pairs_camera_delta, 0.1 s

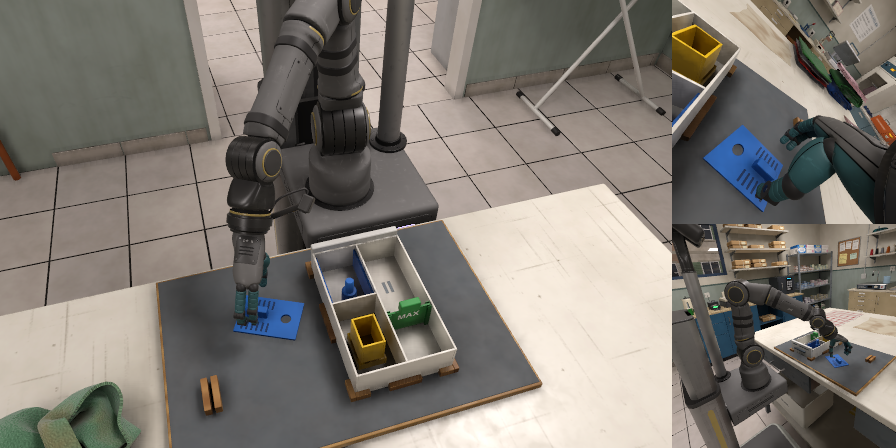R -122 116 816, -1 69 72, -16 71 -69, 59, tips 13 3 104, 18 75 105, 4 75 105. Base. Camera 1592, 1 -69 -72

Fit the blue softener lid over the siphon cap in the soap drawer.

position x=+0 y=+4 z=+5 grip=-15 thumb thumb_x=+0 thumb_y=+10 thumb_z=+0 index index_x=+0 index_y=-10 index_z=+0 middle middle_x=+0 middle_y=-8 middle_z=+0 | base forward=+0 left=+0 turn_left=+0.0
